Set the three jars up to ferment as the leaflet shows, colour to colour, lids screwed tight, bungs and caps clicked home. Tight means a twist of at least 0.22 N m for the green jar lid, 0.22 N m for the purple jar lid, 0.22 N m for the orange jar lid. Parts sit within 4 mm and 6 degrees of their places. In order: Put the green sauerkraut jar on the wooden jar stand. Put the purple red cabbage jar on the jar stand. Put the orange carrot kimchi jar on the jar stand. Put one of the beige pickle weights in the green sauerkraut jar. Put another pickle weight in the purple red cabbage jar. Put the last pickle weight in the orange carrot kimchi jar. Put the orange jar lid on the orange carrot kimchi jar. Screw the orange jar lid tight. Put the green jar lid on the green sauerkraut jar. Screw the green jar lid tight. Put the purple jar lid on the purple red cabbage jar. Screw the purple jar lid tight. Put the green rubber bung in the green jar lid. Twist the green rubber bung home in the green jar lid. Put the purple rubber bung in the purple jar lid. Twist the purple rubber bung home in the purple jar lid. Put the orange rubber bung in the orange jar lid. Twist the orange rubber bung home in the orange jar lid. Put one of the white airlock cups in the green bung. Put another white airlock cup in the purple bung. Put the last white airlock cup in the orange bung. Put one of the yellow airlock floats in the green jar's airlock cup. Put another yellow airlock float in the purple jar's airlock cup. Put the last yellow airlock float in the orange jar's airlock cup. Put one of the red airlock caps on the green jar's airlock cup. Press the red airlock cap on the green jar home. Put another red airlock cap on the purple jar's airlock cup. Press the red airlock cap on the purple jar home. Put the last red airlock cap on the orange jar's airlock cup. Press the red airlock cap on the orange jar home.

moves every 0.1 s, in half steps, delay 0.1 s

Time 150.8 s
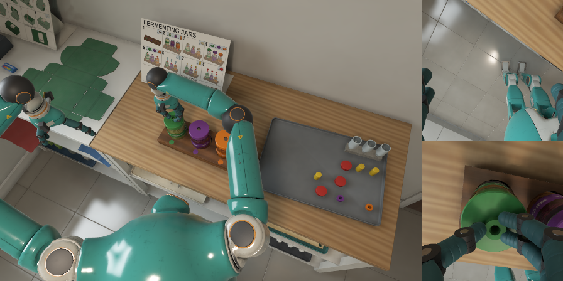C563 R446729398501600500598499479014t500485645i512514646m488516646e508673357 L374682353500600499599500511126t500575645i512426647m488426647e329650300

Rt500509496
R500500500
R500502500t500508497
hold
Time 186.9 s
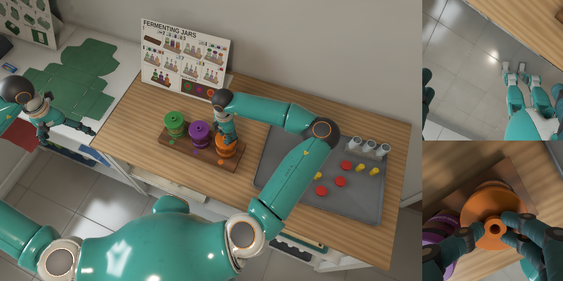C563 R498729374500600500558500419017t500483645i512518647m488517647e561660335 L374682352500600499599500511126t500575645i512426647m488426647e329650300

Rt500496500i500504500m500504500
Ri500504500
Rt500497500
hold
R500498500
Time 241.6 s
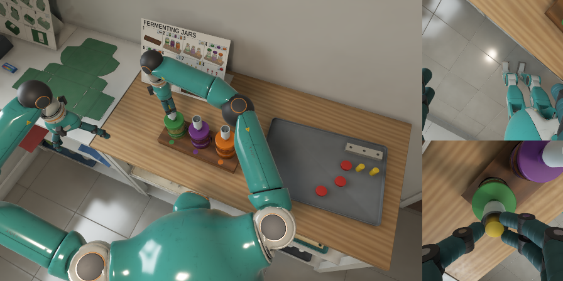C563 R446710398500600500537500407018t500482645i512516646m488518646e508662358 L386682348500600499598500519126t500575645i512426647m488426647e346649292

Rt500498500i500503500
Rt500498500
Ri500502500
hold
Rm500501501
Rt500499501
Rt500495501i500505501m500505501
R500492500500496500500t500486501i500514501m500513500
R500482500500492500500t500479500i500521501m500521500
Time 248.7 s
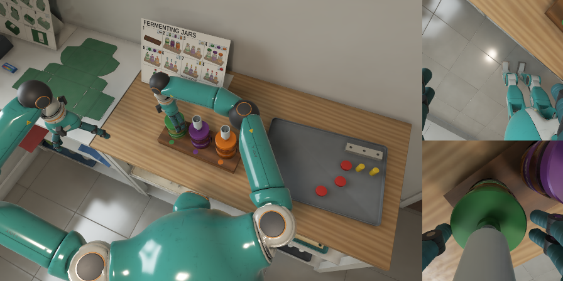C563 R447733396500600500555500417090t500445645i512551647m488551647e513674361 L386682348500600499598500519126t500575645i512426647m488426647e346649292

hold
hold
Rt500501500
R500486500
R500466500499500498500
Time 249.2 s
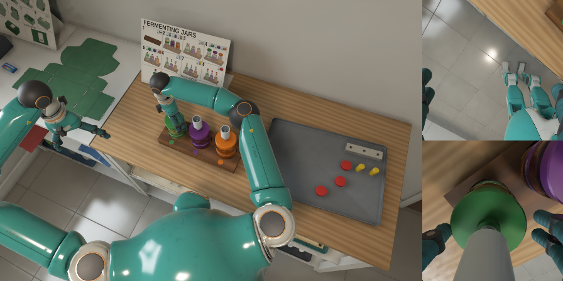C563 R447732396500600500555500417089t500446646i512552647m488552647e513674361 L386682348500600499598500519126t500575645i512426647m488426647e346649292

R498434501
R497408499t500503500i500498500m500498500
R504390500t500511500i500489500m500489500
R515392501500502500500t500512500i500488500m500488500
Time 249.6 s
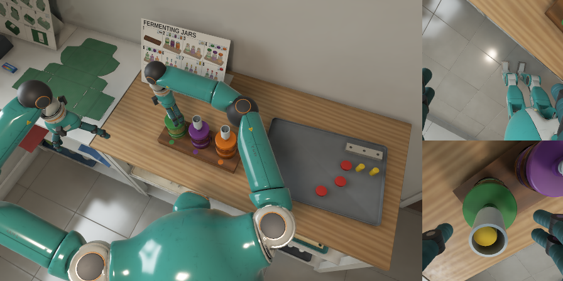C563 R447714396500600500555500417084t500449646i512550647m488550647e511664359 L386682348500600499598500519126t500575645i512426647m488426647e346649292

R545420500500504500500i500488500m500488500
R582458501500504500500t500505500i500488500m500488500
R606492503498504501500t500504500i500488500m500488500
R612514502498506501500t500504500i500488500m500488500
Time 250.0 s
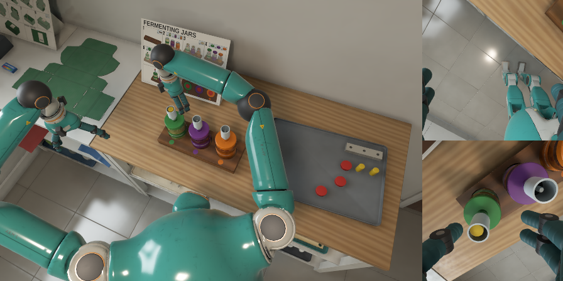C563 R462703396500600500553500415059t500459646i512535647m488535647e526659359 L386682348500600499598500519126t500575645i512426647m488426647e346649292

R610526503t500511500i500489500m500494500
R610526501499504498500t500512500i500495500m500495500
R610526501499506498500t500512500i500496500m500496500
R610526501t500506499i500493499m500492499
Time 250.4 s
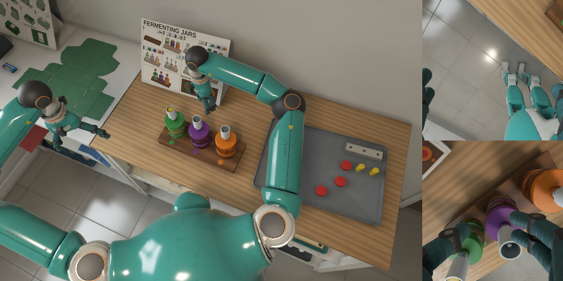C563 R486708396500600500549500413039t500471646i512526647m488527647e549662358 L386682348500600499598500519126t500575645i512426647m488426647e346649292

R611526500498504501500t500502500i500498500m500498500
R611526499498504501500t500502500m500499500
R609526495498506501500
R608526491499506498500
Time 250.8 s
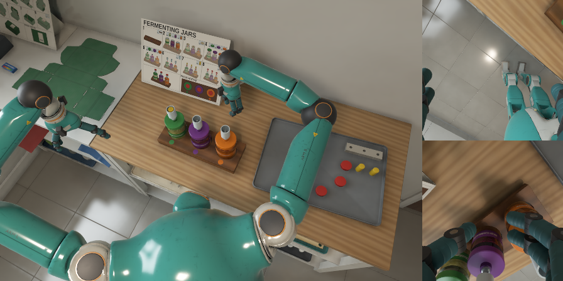C563 R510714396500600500546500411033t500474646i512524647m488524647e568665350 L386682348500600499598500519126t500575645i512426647m488426647e346649292

R608526487499504498500i500501500
R609526482500504500500
R609526478500506500500
R609526476e564494433
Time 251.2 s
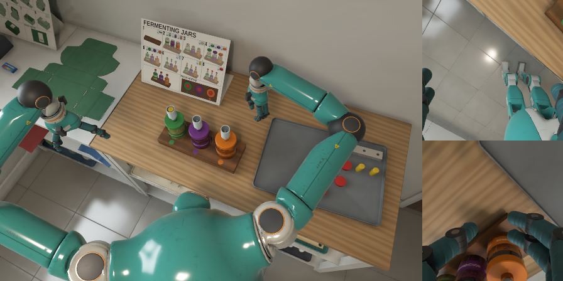C563 R534720392500600500543500410033t500475646i512524647m488524647e585666338 L386682348500600499598500519126t500575645i512426647m488426647e346649292

R605528473498504501500
R604526469498506501500
R604528465
R604526465500504500500
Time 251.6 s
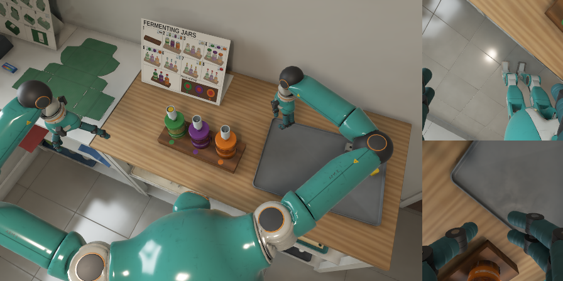C563 R556725385500600500540500408033t500475646i512524647m488524647e596665323 L386682348500600499598500519126t500575645i512426647m488426647e346649292

R604526463500506500500
R603526461500506500500
R601526457500504500500
R601526455500504500500
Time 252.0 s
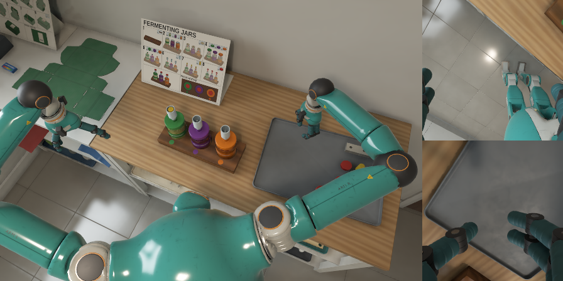C563 R578731377500600500537500407033t500475646i512524647m488524647e603662307 L386682348500600499598500519126t500575645i512426647m488426647e346649292

R600526453500506500500
R599526452500506500500
R599526452
R597526450500504500500
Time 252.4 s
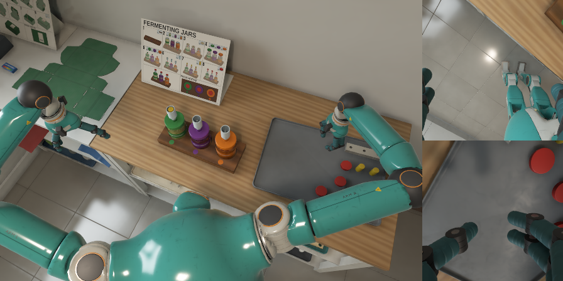C563 R600737366500600500534500406033t500475646i512524647m488524647e604657295 L386682348500600499598500519126t500575645i512426647m488426647e346649292

R596526449500506500500e502492461
R598526448500506500500
R591524453500504500500
R582522456499504498500
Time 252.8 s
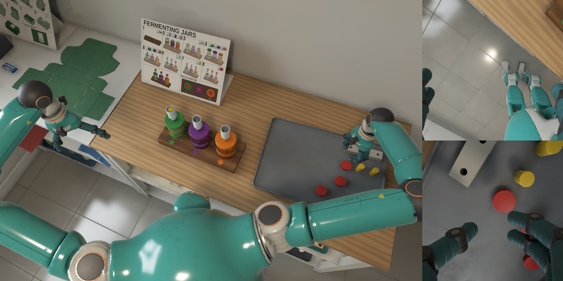C563 R620742355499600500530500405033t500475646i512524647m488524647e605656288 L386682348500600499598500519126t500575645i512426647m488426647e346649292

R562518466
R542512475502502499500
R521504488502502499500
hold
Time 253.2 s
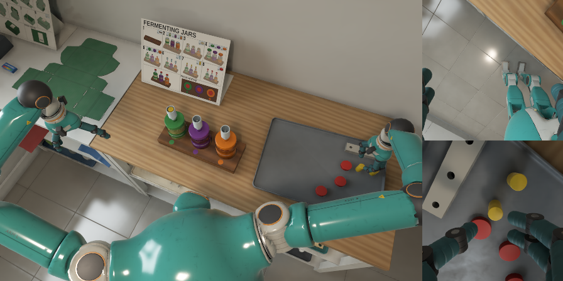C563 R630745350500600500529500404033t500475646i512524647m488524647e605655287 L386682348500600499598500519126t500575645i512426647m488426647e346649292

hold
hold
R499514503t500502500i500498500m500498500
R499528503t500507498i500494499m500494499
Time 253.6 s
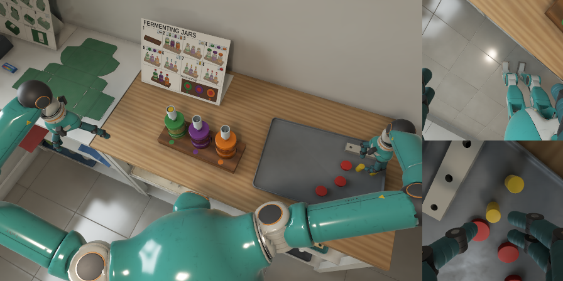C563 R630746350500600500528500404032t500475646i512524647m488524647e605656287 L386682348500600499598500519126t500575645i512426647m488426647e346649292

R500536500t500504499i500497499m500497499
R502536499t500499500i500499500m500501500
R500530500t500497501m500502500
R500522500i500502501m500502501
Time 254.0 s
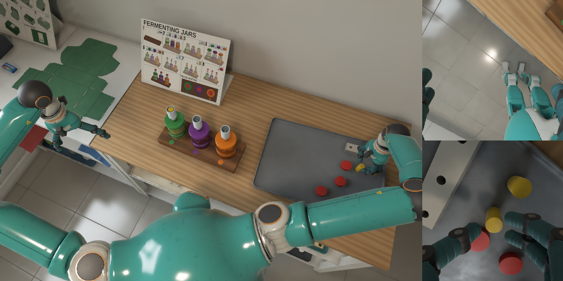C563 R630753350500600500528500404028t500477645i512521646m488522646e605657290 L386682348500600499598500519126t500575645i512426647m488426647e346649292

hold
R500504500
hold
Rt500505500i500494500m500494500
hold
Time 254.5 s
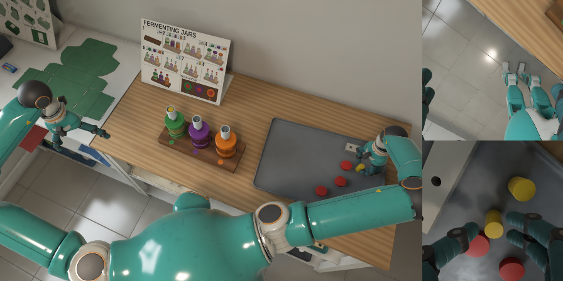C563 R630754350500600500528500404028t500477645i512522647m488522647e605658291 L386682348500600499598500519126t500575645i512426647m488426647e346649292

Rt500505500m500494500
Rt500505500i500495500m500495500
Rt500504499i500496499m500496499
Rt500514495i500488496m500489496
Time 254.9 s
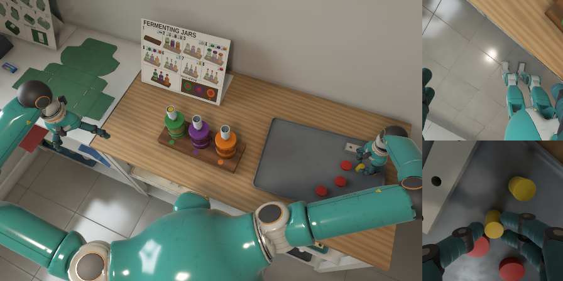C563 R630754350500600500528500404016t500483645i512515647m488516647e605658291 L386682348500600499598500519126t500575645i512426647m488426647e346649292

Rt500517492i500486494m500486494
Rt500515493i500489495m500488495
Rt500513495i500490496
Rt500512495m500489496
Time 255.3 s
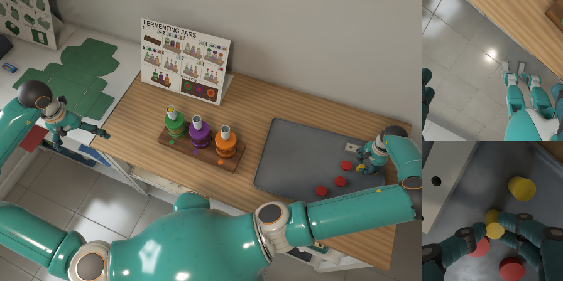C563 R630754350500600500528500404011t500486644i512513646m488514646e605658291 L386682348500600499598500519126t500575645i512426647m488426647e346649292

hold
hold
R498480501
R493458503
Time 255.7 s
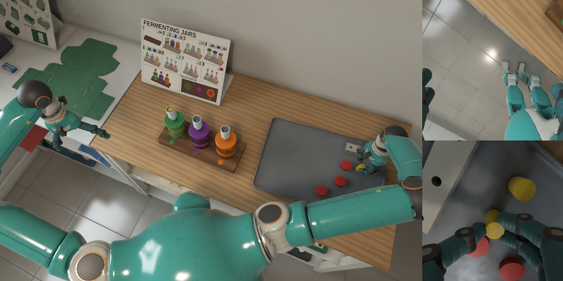C563 R630753350500600500528500404011t500485644i512513646m488514646e605657290 L386682348500600499598500519126t500575645i512426647m488426647e346649292

R468444512
R440440523498500501500
R418448531
R407458536
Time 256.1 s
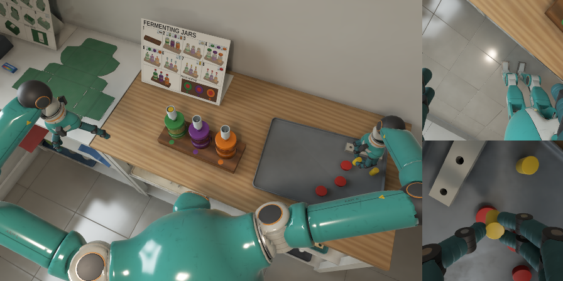C563 R619741354500600500528500404011t500485644i512513646m488514646e604654287 L386682348500600499598500519126t500575645i512426647m488426647e346649292

R403464539
R403466539
R401466538500500500500
R401464538
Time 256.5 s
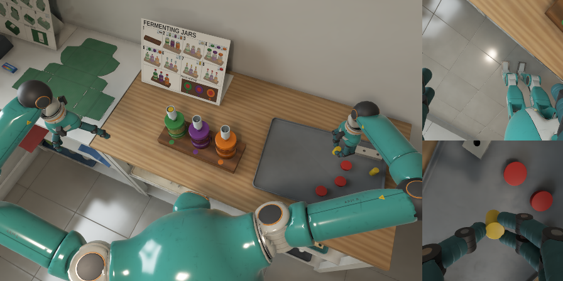C563 R598733363500600500528500404011t500485644i512513646m488514646e604655291 L386682348500600499598500519126t500575645i512426647m488426647e346649292

R403464537
R400464536
R399464534
R400464529
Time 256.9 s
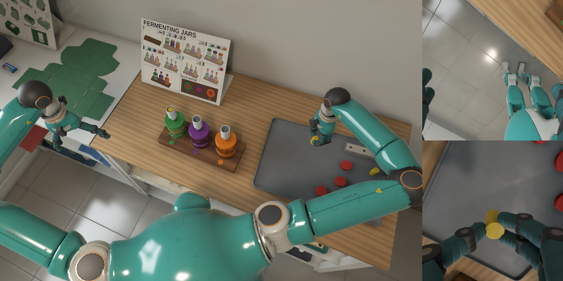C563 R577726370500600500528500404011t500485644i512513646m488514646e603659302 L386682348500600499598500519126t500575645i512426647m488426647e346649292

R400464529500500500500
R399466528e478512572
R396466525e470506573
R397462522
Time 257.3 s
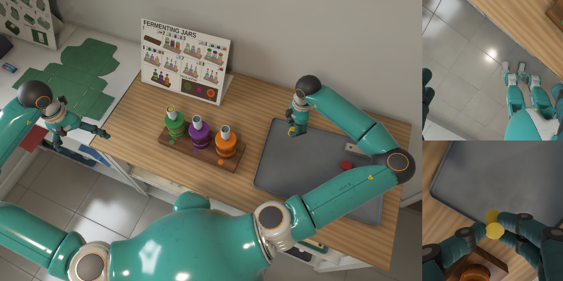C563 R555717376500600501528501404011t500485644i512513646m488514646e599662316 L386681348500600500598500519126t500575645i512426647m488426647e346648291

R398470519
R396460520
R397464516500500500500
R397466511
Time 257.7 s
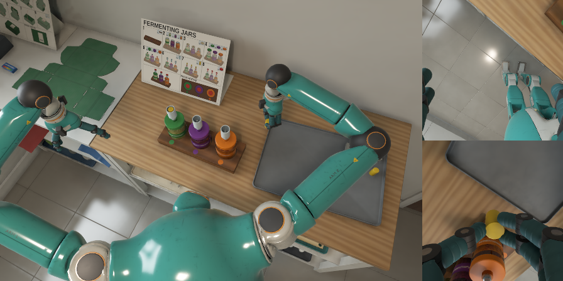C563 R532710380500600500528500404011t500485644i512513646m488514646e588663333 L386682348500600499598500519126t500575645i512426647m488426647e346649292

R397466509
R395464510e425484561
R395464510
R396464507
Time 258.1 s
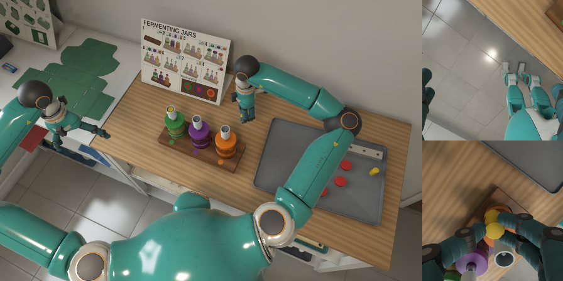C563 R510703383500600499528499404011t500485644i512513646m488514646e573661346 L386682348500600499598500519126t500575645i512426647m488426647e346649292

R395466506
R395466506502500499500
R395466506e404460524
R399468504e408460516
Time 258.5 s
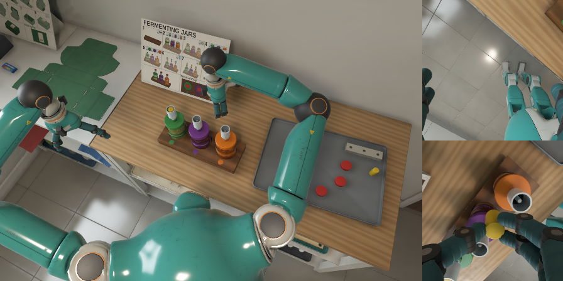C563 R487696384500600499528499404011t500485644i512513646m488514646e553655354 L386682348500600499598500519126t500575645i512426647m488426647e346649292

R414490505e421480513
R435522503e444504515
R465530503
R490532502
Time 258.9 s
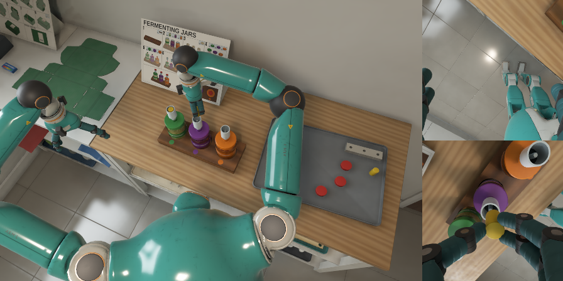C563 R473697385500600499528499404011t500485644i512513646m488514646e540654357 L386682348500600499598500519126t500575645i512426647m488426647e346649292

R500518500
hold
hold
hold
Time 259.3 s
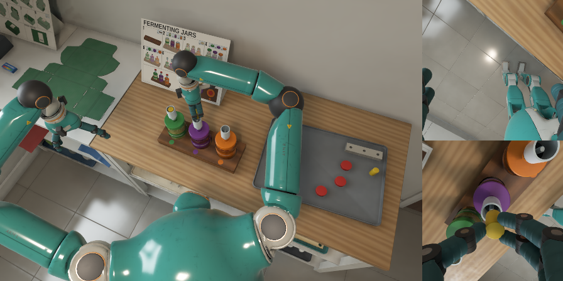C563 R473700385500600500528500404011t500485644i512513646m488514646e540655357 L386682348500600499598500519126t500575645i512426647m488426647e346649292

R500516504
R497530508
R498540505
R498538501
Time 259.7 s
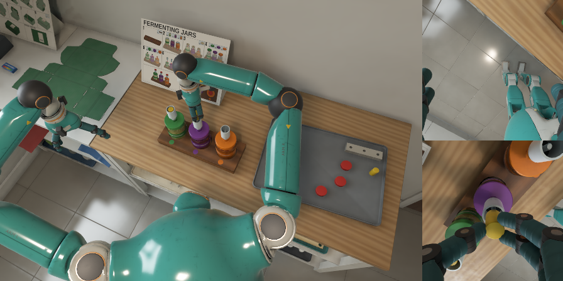C563 R472705386500600500528500404011t500485644i512513646m488514646e540658358 L386682348500600499598500519126t500575645i512426647m488426647e346649292

R500532500
R500522500
R500512500
Rt500510496i500492497m500492497
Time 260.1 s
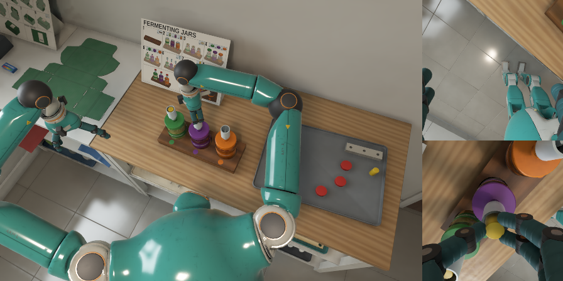C563 R472710386500600500528500404011t500485644i512513646m488514646e541660359 L386682348500600499598500519126t500575645i512426647m488426647e346649292

Rt500503499i500497499m500497499
Rt500499500i500501500m500501500
Rt500498500i500502500m500502500
Rt500497500i500504500m500503500
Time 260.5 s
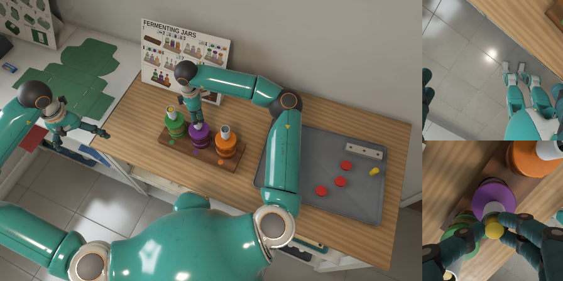C563 R472710386500600500528500404015t500483645i512515646m488516646e541660359 L386682348500600499598500519126t500575645i512426647m488426647e346649292

Rm500503500
Rt500498500
Ri500503500m500502500
Rt500498500m500502500
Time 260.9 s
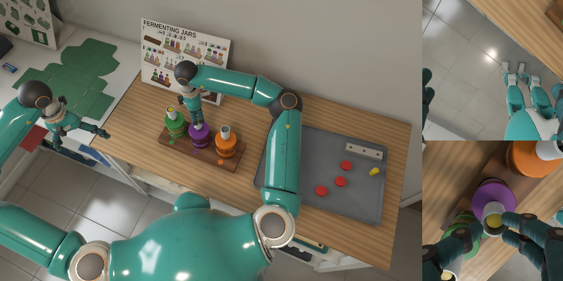C563 R472710386500600500528500404023t500480645i512519646m488519646e541660359 L386682348500600499598500519126t500575645i512426647m488426647e346649292

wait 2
Rm500501500
Ri500501501
R500498500500498500500t500495501i500505501m500505501
R500492500500490500500t500486500i500514500m500513500
R500482500500480500500t500478500i500521500m500521500
R500478500500464500500t500474500i500526500m500526500
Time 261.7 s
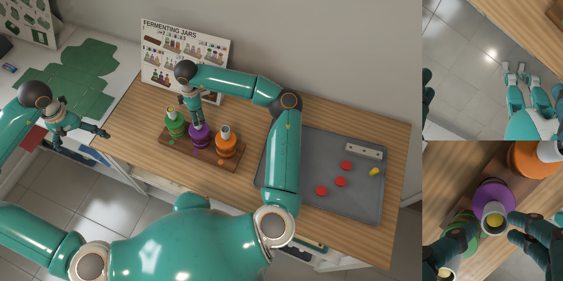C563 R472708386500600500535500406046t500468645i512530647m488530647e541660359 L386682348500600499598500519126t500575645i512426647m488426647e346649292

R499478498500448500500t500477500i500524500m500524500
R500490496500446500500
R500504496500454500500
R501508497500472500500
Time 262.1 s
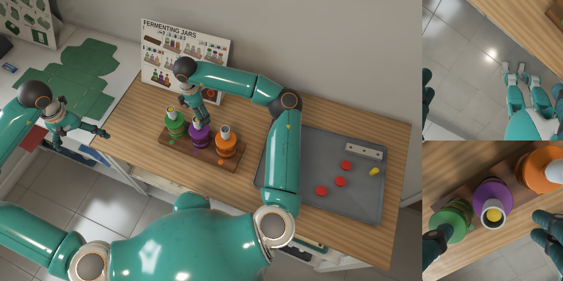C563 R472706385500600500566500425090t500446646i512553647m488553647e541660359 L386682348500600499598500519126t500575645i512426647m488426647e346649292

Ri500501500
hold
hold
R500516500
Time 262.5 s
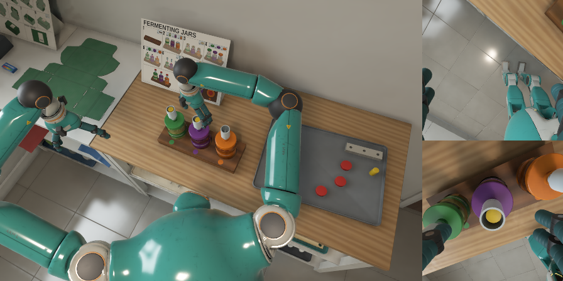C563 R472707385500600500569500428092t500445645i512554647m488554647e541660359 L386682348500600499598500519126t500575645i512426647m488426647e346649292

R500534500
R502550499
R502556499
R500560500
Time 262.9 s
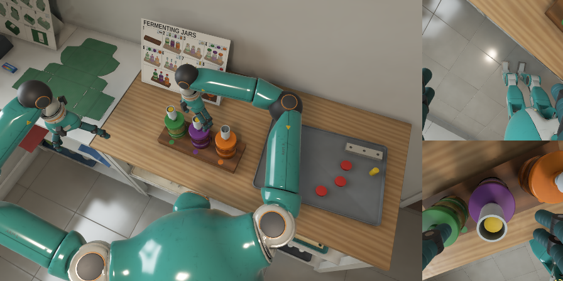C563 R473716385500600500569500428092t500445645i512554647m488554647e542665360 L386682348500600499598500519126t500575645i512426647m488426647e346649292

R500560500
R500558500
R500556500
R499546498
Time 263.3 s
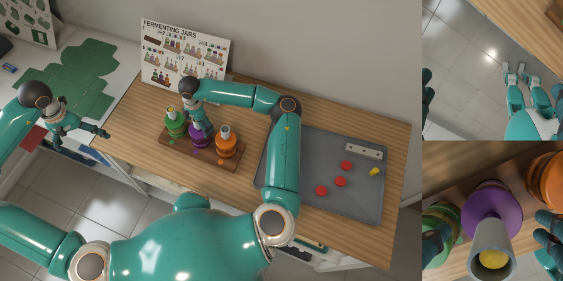C563 R473729385500600500569500428092t500445645i512554647m488554647e543671361 L386682348500600499598500519126t500575645i512426647m488426647e346649292

R499532498
R500516500
hold
hold
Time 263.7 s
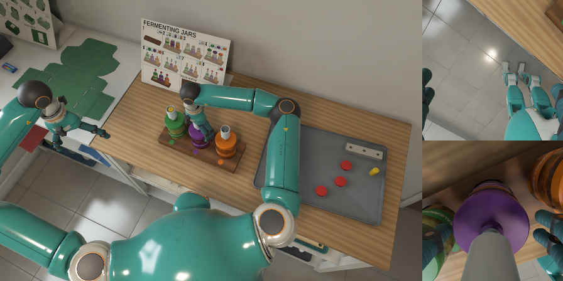C563 R473733385500600500569500428092t500445645i512554647m488554647e543674361 L386682348500600499598500519126t500575645i512426647m488426647e346649292

Rt500505500i500496500m500496500
Rt500513500i500489500m500489500
Rt500512500i500489500m500488500
Ri500489500m500490500
Rt500503500i500497500m500497500
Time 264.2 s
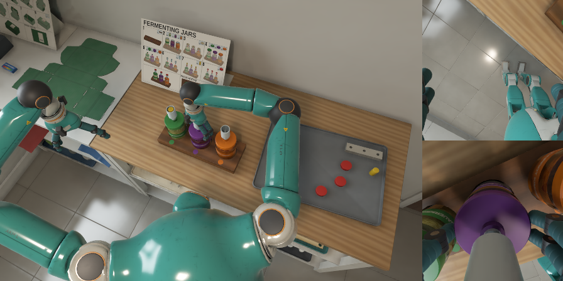C563 R472733385500600500569500428075t500452646i512544647m488545647e543674361 L386682348500600499598500519126t500575645i512426647m488426647e346649292

Rt500518498i500488499m500487499
Rt500533494i500477497m500476497
Rt500536492i500475496m500474496
Rt500541490i500469494m500468494
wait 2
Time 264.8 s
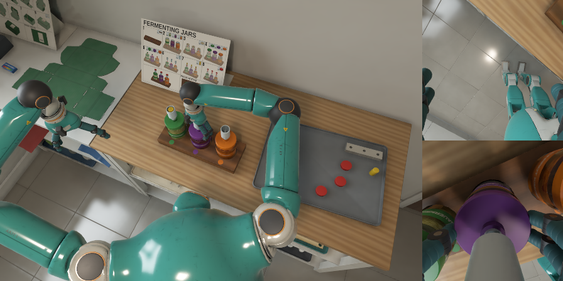C563 R472733385500600500569500428072t500455645i512543647m488544647e543674361 L386682348500600499598500519126t500575645i512426647m488426647e346649292

R501494497
R499490498
R498488501
R494488500
R491492499
R491494499
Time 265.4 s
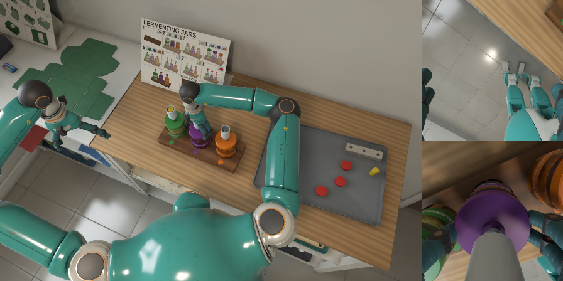C563 R472732385500600500569500428072t500455645i512543647m488544647e542673361 L386681348500600499598500519126t500575645i512426647m488426647e346649292

R494496502
R496500501
R496504501
R496504501
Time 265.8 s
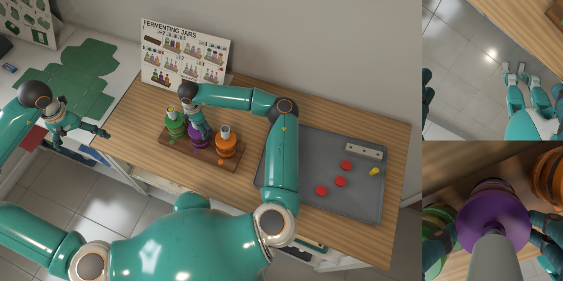C563 R471732385501600500569499428072t500455645i512544647m488544647e541673361 L386682348500600499598500519126t500575645i512426647m488426647e346649292

R498504501
R500506500
R500506500
hold
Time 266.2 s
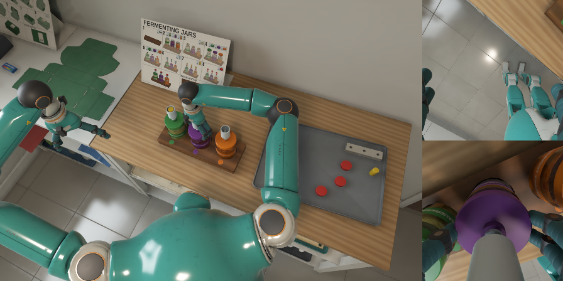C563 R472733385501600500569499428072t500455645i512544647m488544647e542674361 L386682348500600499598500519126t500575645i512426647m488426647e346649292

R497506499
hold
R500500500500500500500
hold
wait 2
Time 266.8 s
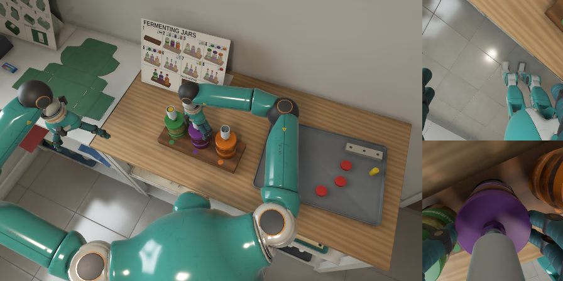C563 R472733385501600500569499428072t500455645i512544647m488544647e542674361 L386682348500600499598500519126t500575645i512426647m488426647e346649292

R500500500500500500500
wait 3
Rt500537491i500470495m500469494
Rt500518498i500485499m500485499
Rt500499500i500500501m500500501
Rt500498500i500501500m500502500
Rt500497500i500502500m500502500
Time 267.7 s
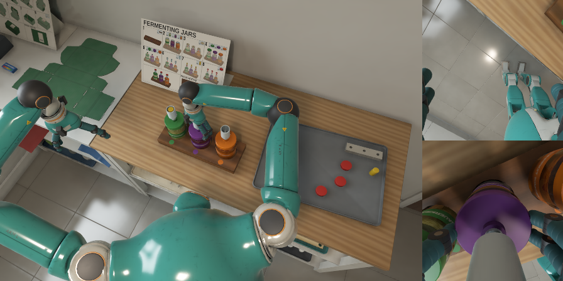C563 R472733385501600500569499428075t500454645i512545647m488546647e542674361 L386682348500600499598500519126t500575645i512426647m488426647e346649292

Rt500497500i500503500m500503500
Rt500493500i500507500m500507500
Rt500494500i500507499
Rt500496500i500504499m500503499
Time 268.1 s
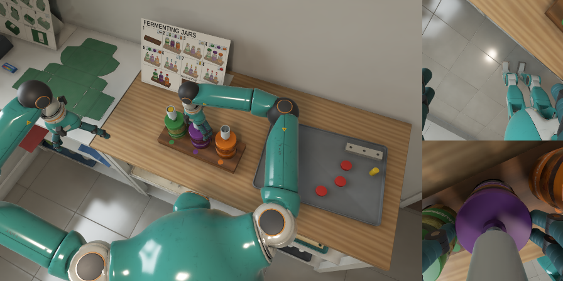C563 R472733385501600500569499428085t500449645i512550647m488551647e542674361 L386682348500600499598500519126t500575645i512426647m488426647e346649292

hold
hold
R500488500501500502500
R497472499
R497442499501500502500
